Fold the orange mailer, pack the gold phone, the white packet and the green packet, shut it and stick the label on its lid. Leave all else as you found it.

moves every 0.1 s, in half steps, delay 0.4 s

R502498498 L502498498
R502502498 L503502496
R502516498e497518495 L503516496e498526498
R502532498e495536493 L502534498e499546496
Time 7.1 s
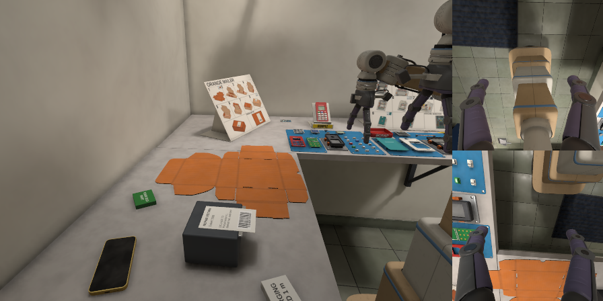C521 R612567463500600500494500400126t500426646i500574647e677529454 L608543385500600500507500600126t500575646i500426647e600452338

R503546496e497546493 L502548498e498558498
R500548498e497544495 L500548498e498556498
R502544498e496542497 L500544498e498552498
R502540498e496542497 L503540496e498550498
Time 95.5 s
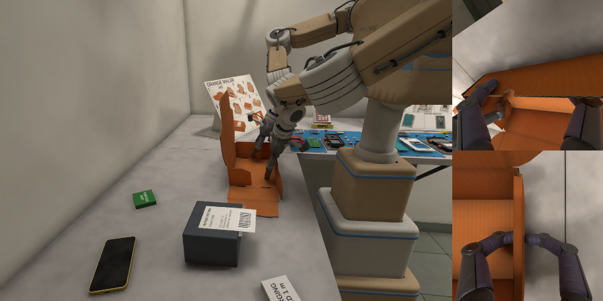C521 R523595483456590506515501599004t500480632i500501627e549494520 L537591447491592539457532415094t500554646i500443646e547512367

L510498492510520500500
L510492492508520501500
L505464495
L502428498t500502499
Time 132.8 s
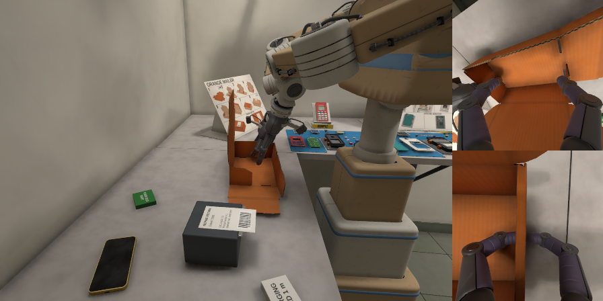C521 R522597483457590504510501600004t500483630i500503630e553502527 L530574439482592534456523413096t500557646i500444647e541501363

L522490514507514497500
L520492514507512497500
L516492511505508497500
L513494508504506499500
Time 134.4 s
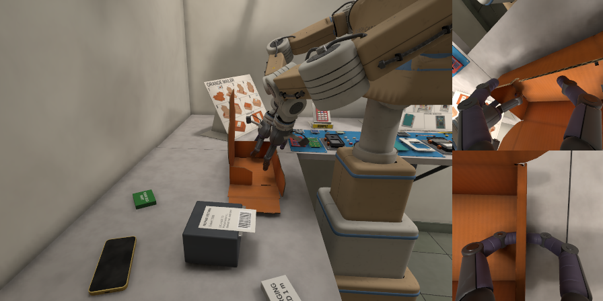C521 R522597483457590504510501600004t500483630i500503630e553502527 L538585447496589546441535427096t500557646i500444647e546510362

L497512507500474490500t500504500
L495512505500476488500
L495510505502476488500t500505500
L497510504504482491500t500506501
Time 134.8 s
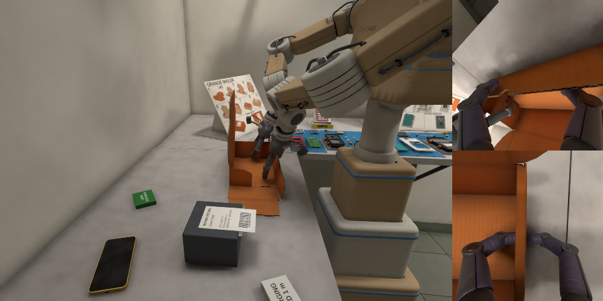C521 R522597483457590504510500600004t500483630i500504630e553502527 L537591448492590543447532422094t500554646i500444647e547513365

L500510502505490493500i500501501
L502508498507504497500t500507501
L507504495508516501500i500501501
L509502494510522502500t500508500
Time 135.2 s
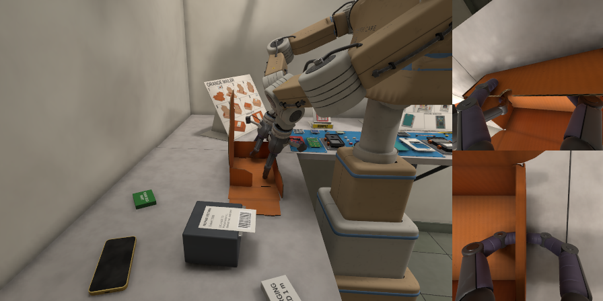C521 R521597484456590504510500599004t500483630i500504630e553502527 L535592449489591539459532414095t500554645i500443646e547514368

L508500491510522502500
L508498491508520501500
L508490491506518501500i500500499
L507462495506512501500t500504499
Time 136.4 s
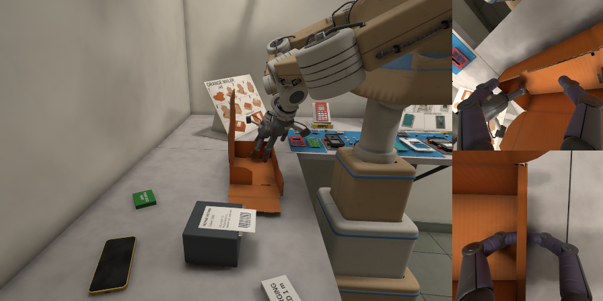C521 R522597483457590504510501600003t500483630i500504630e553502527 L538573447495588547440534428096t500558646i500445646e542503361

L477504481493484505500t500494494i500510491
L477504481491484504500t500492490i500503497
L477504479491484504500t500489486i500504499
L479504482493484505500t500489490
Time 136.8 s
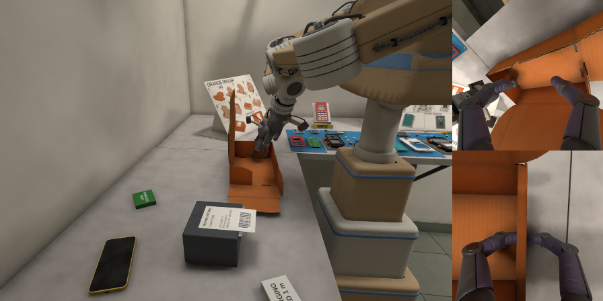C521 R522597483457590504510501600003t500483630i500504630e553502527 L533572443489591541447530420066t500546646i500463639e541501361

L477506481493484505500t500491494i500502500
L477504481491484504500t500499503i500503499
L477504479491484504500i500508498
L479504480491484504500t500502500i500500501
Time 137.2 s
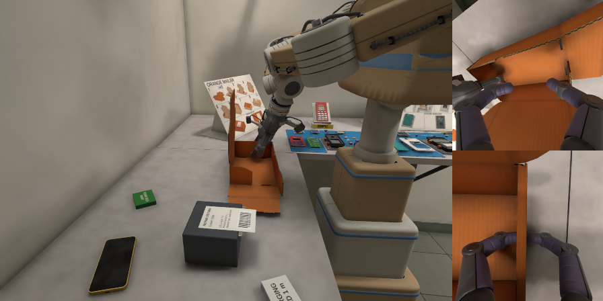C521 R522597483457590504510501600003t500483630i500504630e553502527 L528573439482592534457523413048t500536636i500471631e541500363

L479504482493484505500t500498496i500498501
L477504481493484505500
L477504481491484502500
L477504479491484504500t500498499
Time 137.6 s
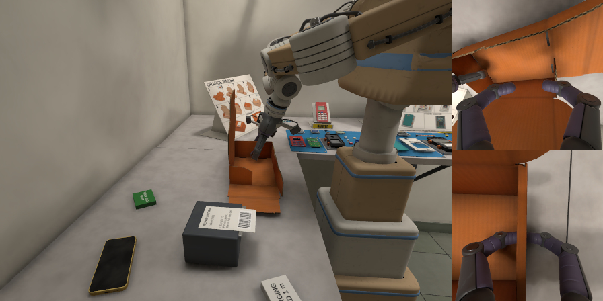C521 R522597483457590504510501600003t500483630i500504630e553502527 L522575434476594526467517407039t500531634i500475630e540499364

L479504482493484505500t500498500
L481504482493486505500
L483502484493488503500e495488515
L486502489495490503500e493482515
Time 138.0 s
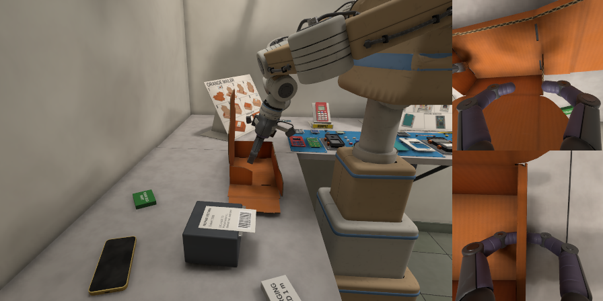C521 R522597483457590504510501600003t500483630i500504630e553502527 L517576430471594517478511403038t500529630i500474631e540499367

L491500492496492501500e493484513
L497498495
hold
hold
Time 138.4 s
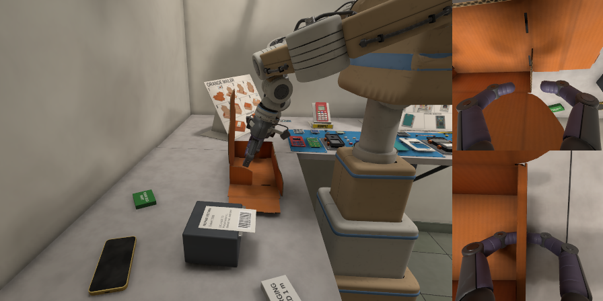C521 R522597483457590504510501600003t500483630i500504630e553502527 L512578426467594509488505401037t500527630i500474631e539498369

L504522499
L504546499
L504558499
L504552501502500502500
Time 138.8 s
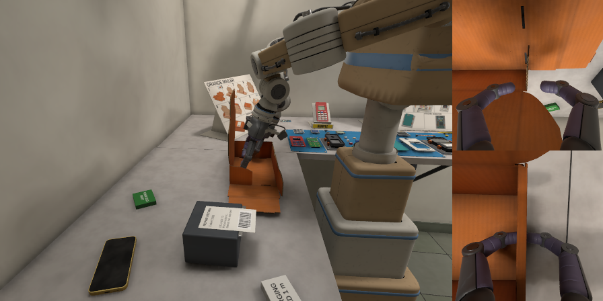C521 R522597483457590504510501600003t500483630i500504630e553502527 L510578425466594506491503400036t500527630i500473631e539496371

L504532501
hold
hold
hold
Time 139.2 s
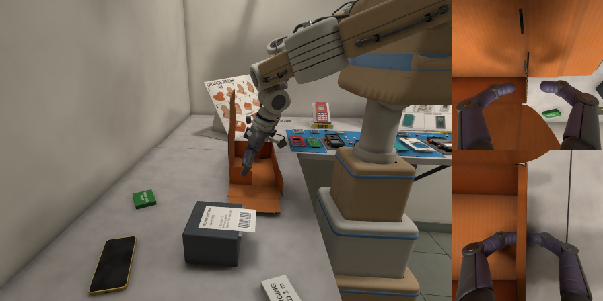C521 R522597483457590504510501600003t500483630i500504630e553502527 L510586425467594506491503400036t500527630i500473631e540501371

Lt500498499i500504498
Lt500498500i500503500
Lt500497499i500505498
Lt500499501i500500501
Lt500498499i500504499
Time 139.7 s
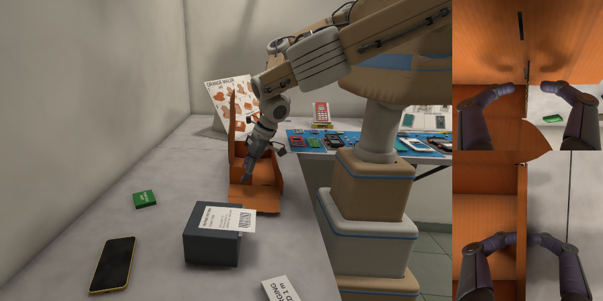C521 R522597483457590504510501600003t500483630i500504630e553502527 L511591425466594506491504400036t500527630i500474631e541503371

L502498498t500497500i500501501
Lt500499499i500504499
Lt500499501i500500501
Lt500498500i500504499
Lt500497501i500502501
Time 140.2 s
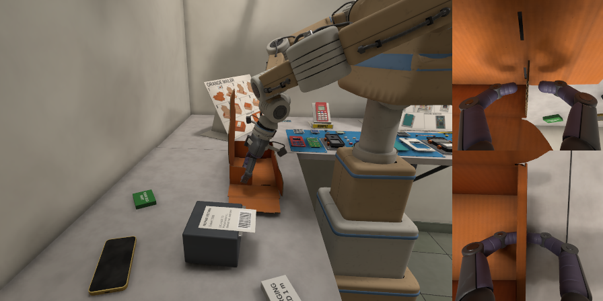C521 R522597483457590504510501600003t500483630i500504630e553502527 L511591425466594506491504400029t500524629i500478630e541503371

Lt500498499i500504499
Lt500498500i500500501
Lt500498499i500504499
Lt500497501i500502501
Lt500499500i500504499
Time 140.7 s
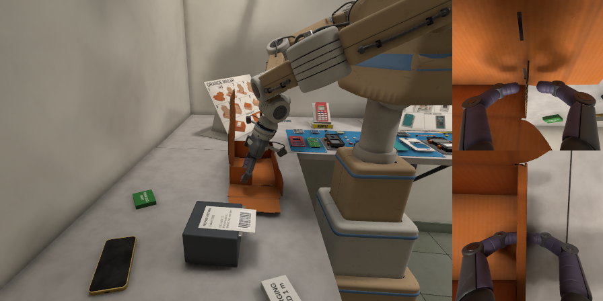C521 R522597483457590504510501600003t500483630i500504630e553502527 L511591425466594506491504400023t500521630i500481630e541503371

Lt500498501i500500501
Lt500498499i500504498
Lt500496500i500504501
Lt500496500
Lt500496501i500503502
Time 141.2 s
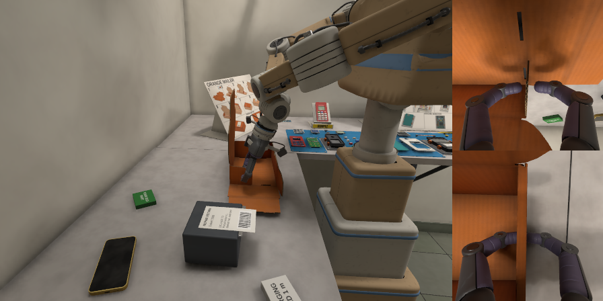C521 R522597483457590504510501600003t500483630i500504630e553502527 L511591425466594506491504400016t500518630i500485630e541503371

Lt500497500i500504500
Lt500497500i500505500
Lt500496500i500505500
Lt500496500i500505500
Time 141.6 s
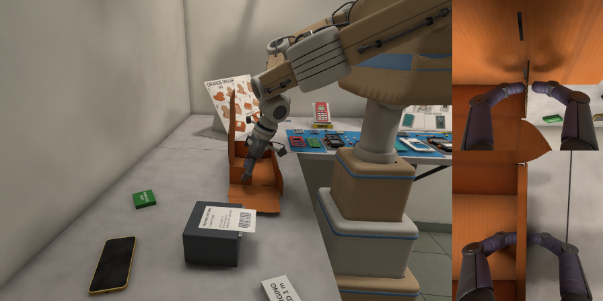C521 R522597483457590504510501600003t500483630i500504630e553502527 L511591425466594506491504400008t500514630i500488630e541503371

Lt500501500i500501499
Lt500498498i500506496
Lt500495495i500511492
Lt500492494i500513491
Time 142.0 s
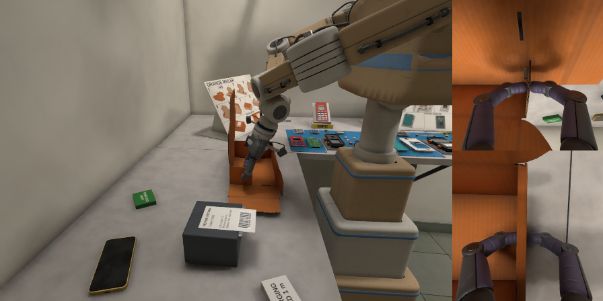C521 R522597483457590504510501600003t500483630i500504630e553502527 L511591425466594506491504400001t500510630i500493631e541503371

Li500512492
Lt500492495i500513492
L506500501
L510504502
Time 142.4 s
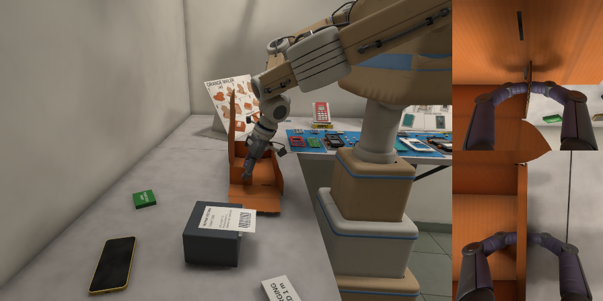C521 R522597483457590504510501600003t500483630i500504630e553502527 L511591425466594506491504400000t500510629i500494630e541503371

L512508502
L510506502
L508502501
hold
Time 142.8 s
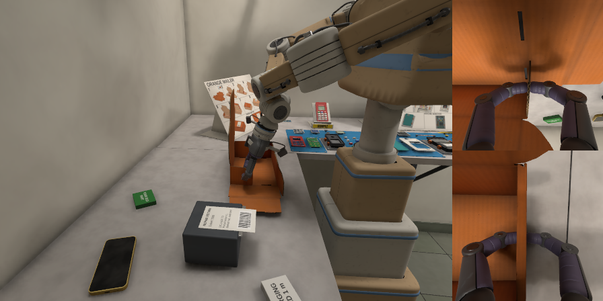C521 R522597483457590504510501600004t500483630i500504630e553502527 L511591426466594506491504400000t500509629i500494630e541503371

hold
hold
R500504500497496504500t500511493i500485491 L502498498
R500514502499494506500t500509493i500487492
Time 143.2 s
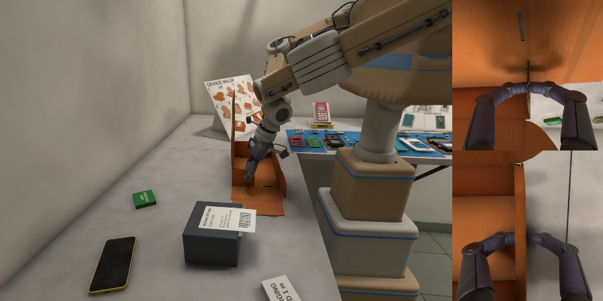C521 R522597483457590504509500600004t500483630i500504630e553502527 L512593426466594506491504400000t500509629i500495630e542505372

R502520502502496511500t500508494i500489494 L502498500
R502526502503498515500t500508496i500491496
R504524503505500519500t500507498
R506516503506502522500t500506499i500491496
R506514503507502528500i500490493
